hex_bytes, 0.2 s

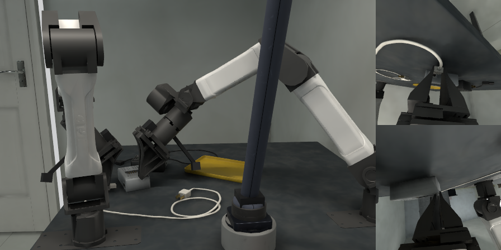R -122 323 846, -71 64 -30, 39 0 -92, 6. L -220 342 830, 48 84 24, -42 -2 91, 19. Camera 363, 0 22 98, 100 2 0

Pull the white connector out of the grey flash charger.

7FB809806800800800FC47FA8018028007F7801CF6
